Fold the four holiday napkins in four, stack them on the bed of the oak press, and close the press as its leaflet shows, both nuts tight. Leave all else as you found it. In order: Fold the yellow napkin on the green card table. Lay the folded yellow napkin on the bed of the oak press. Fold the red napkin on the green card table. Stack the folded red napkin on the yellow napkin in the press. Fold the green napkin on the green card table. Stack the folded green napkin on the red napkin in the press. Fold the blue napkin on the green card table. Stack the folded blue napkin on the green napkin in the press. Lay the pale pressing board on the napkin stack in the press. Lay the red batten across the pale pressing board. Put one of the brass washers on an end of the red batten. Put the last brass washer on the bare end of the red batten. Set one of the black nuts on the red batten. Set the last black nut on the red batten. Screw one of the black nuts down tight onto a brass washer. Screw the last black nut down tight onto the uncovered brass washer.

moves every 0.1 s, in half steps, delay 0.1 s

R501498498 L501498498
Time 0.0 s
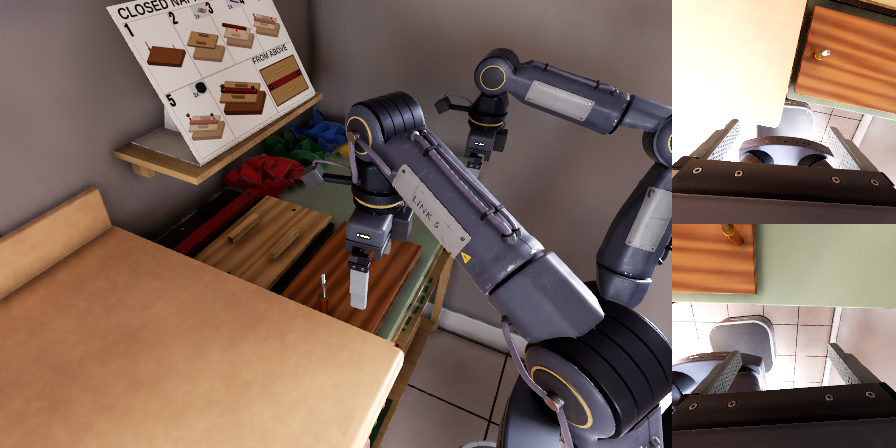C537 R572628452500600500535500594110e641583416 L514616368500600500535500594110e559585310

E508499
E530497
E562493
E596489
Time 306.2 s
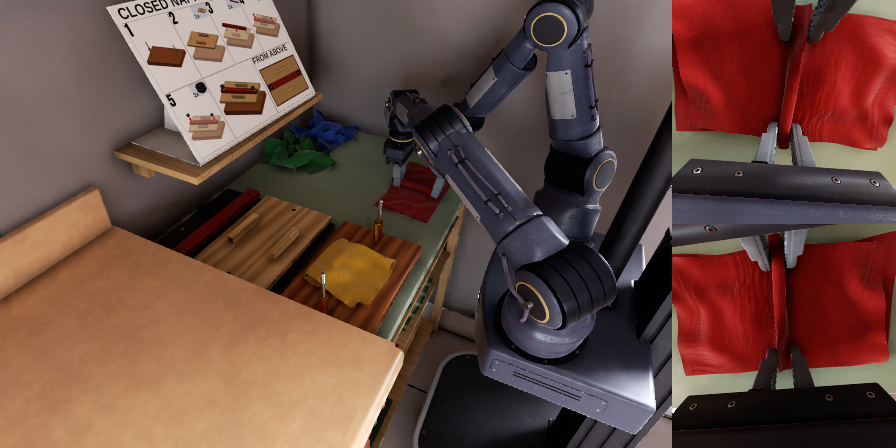C537 R569671506485599508546500589012e598548463 L545672520503600498456500410013e551597444

hold
hold
R502504496500500500495 L502506499500502500493
L502506499500502500493
L503506498500500500496
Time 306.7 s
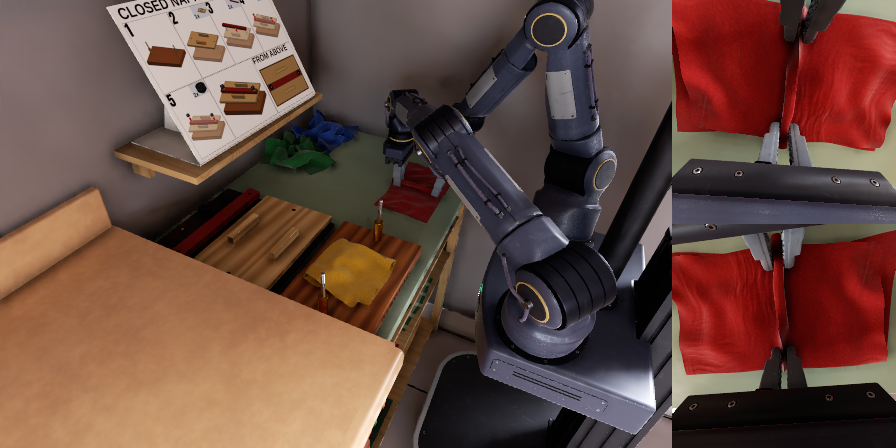C537 R569671506485599508546500589006e598548463 L545672520504600498456500410011e551597444

hold
R502502499500500500495 L500506497500500500494
hold
hold
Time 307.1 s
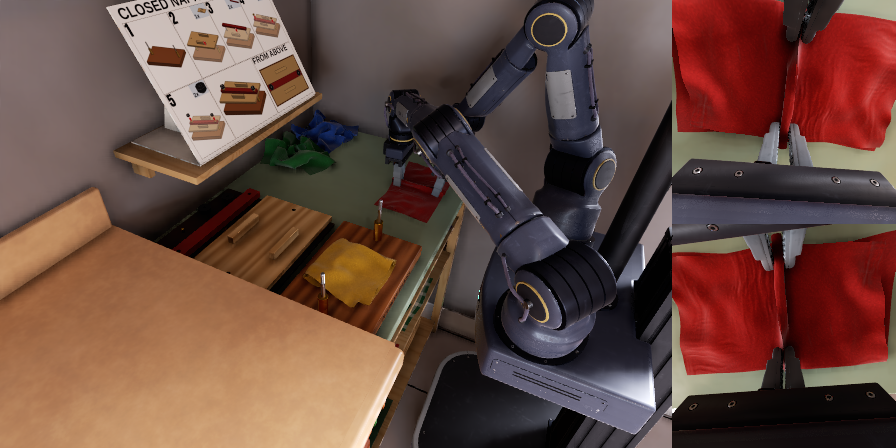C537 R569671506485599508546500589003e598548463 L545672520503600498456500410012e551597444

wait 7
L502504499
hold
L500502497
hold
hold
L502500499
hold
hold
hold
L500500497500500500510
L500500497500500500505
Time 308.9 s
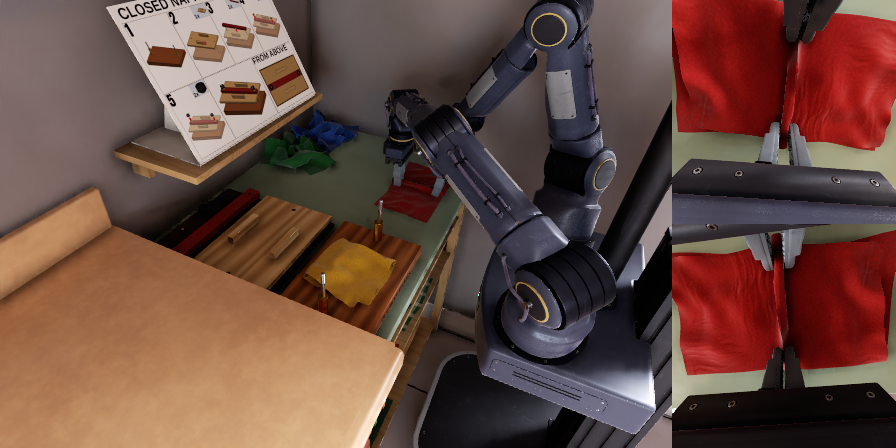C537 R569671506485599508546500589003e598548463 L545671520503600498456500410011e551597444

hold
hold
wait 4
L502500499500500500492
L502500499500500500492
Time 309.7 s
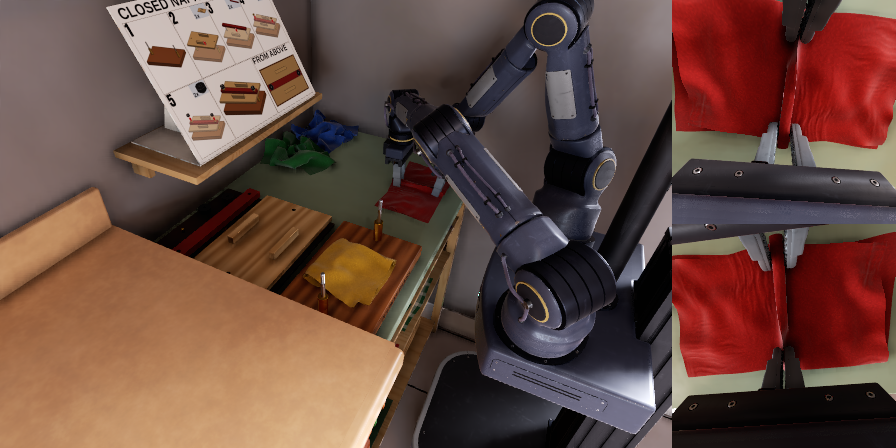C537 R569671506485599508546500589003e598548463 L545671520504600498456500410016e551597444

L502500499502500499492
L502500499502500499494
L500500497500500500494
L500500497500500500494
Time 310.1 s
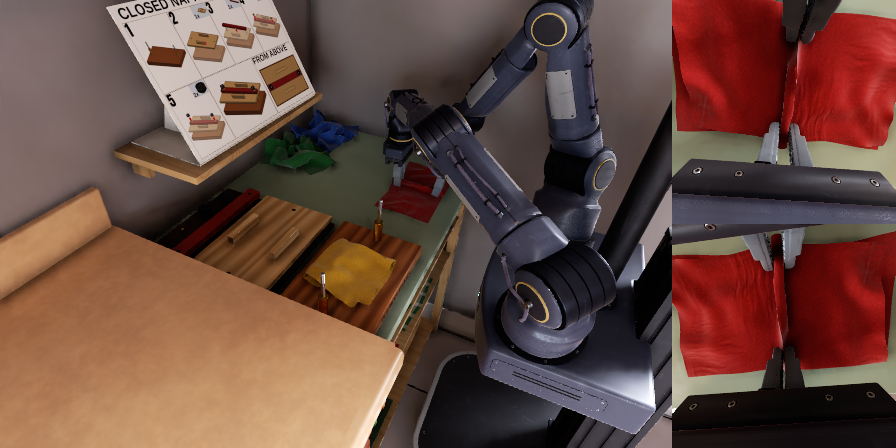C537 R569671506485599508546500589003e598548463 L545671520504600498456500410012e551597444

hold
hold
L502500499
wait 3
R502488496500502500500 L500486497499502498500
R502474496 L502472496498506497500
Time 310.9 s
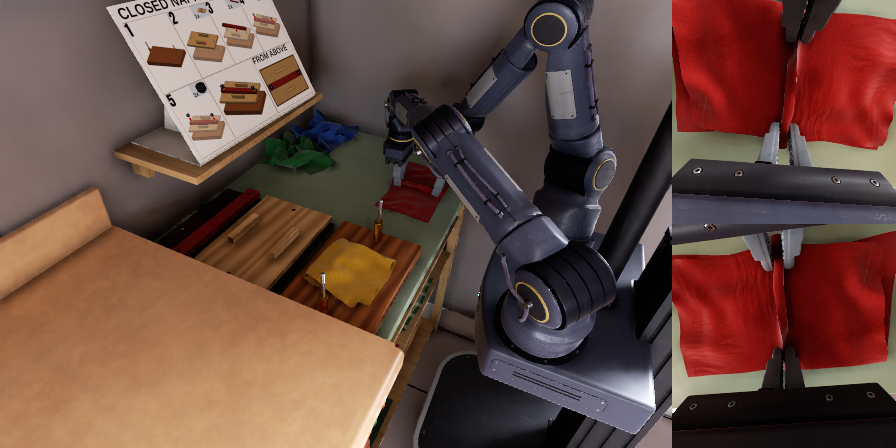C537 R569671506485599508546500589003e598548463 L545671519504600498456500410011e551597444

R501466494500504500500 L502464496499506496500
R501462494 L502462493499506496500
R502452493501496502500 L500454487499498498500
R507442492501490502500 L501442482501490502500
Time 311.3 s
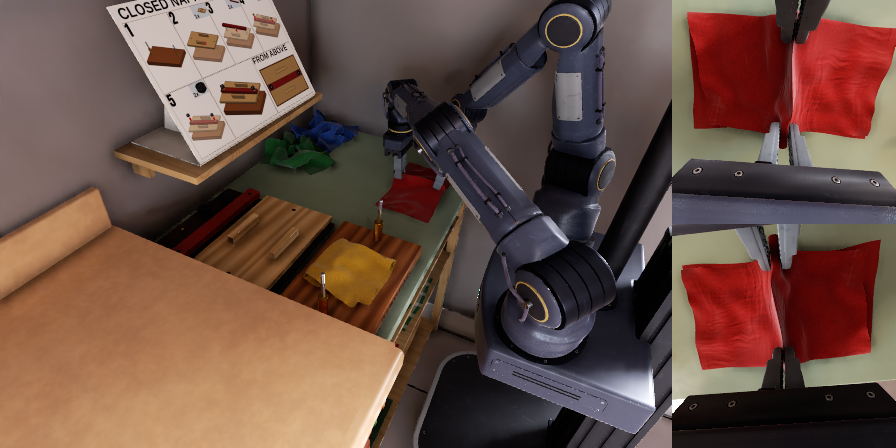C537 R569664506485599508548500588003e602547457 L545664519507600497452500412011e551595444

R508438491501486502500 L501434479501486502500
R505436491502484503500 L500436477501484502500
R505438494502484503500e550494469 L500438480501484502500
R505438491501484502500e545498470 L500436477501484502500
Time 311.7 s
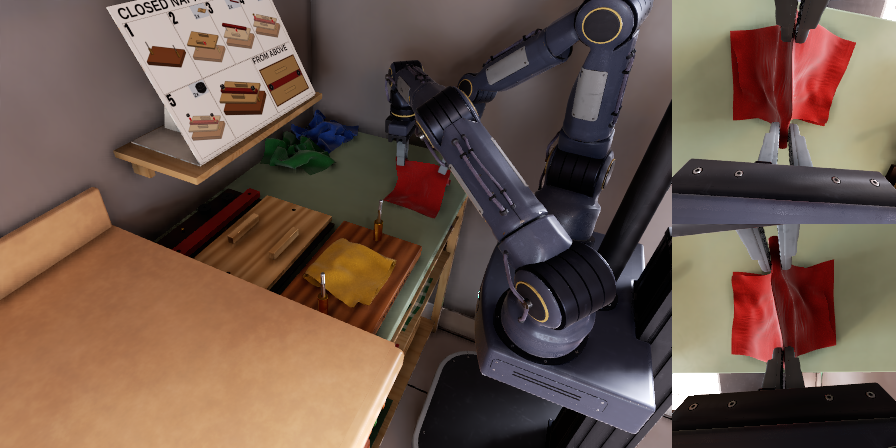C537 R570651504482598507538500592003e614544451 L545651515506600498462501408011e551586439

R505438484503482500500 L500436467501482502500
R506438475501480502500 L501438459501480502500
R506442472501480502500 L502440453501480502500
R505442474501480502500 L502440453501480502500
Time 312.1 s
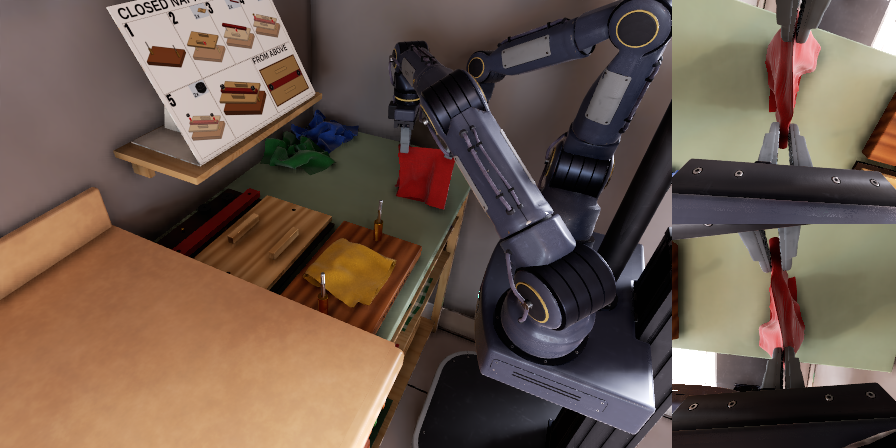C537 R572638501480598506526499597003e625543444 L545638508505600500475501403011e550576431

R505440474503480500500 L500440452501480502500
R506444475502480499500 L501446456501480502500
R504464482500486500500 L501464472
L501486489
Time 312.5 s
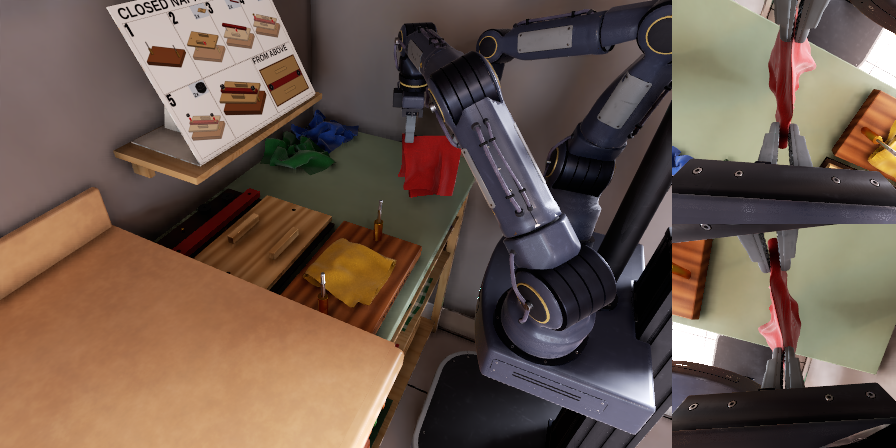C537 R572626496479598504511498599003e634544438 L545626499503600502489502401011e550566421

R502500499
hold
L502498499500500500500
hold
